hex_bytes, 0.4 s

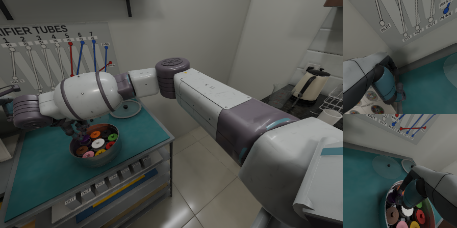R -421 467 431, 0 100 -1, 11 1 99, 0, tips 21 43 153, 24 71 155, 9 55 79. L -722 421 486, 1 100 0, 69 0 -72, 15, tips 24 -33 133, 26 -83 135, 8 -54 93. Base. Camera 1418, 0 62 78, 100 0 0

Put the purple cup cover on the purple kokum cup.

7F880180E800800800FFF800800800800800800800800800800800800800800800DF4800800800800800800800800800800800800
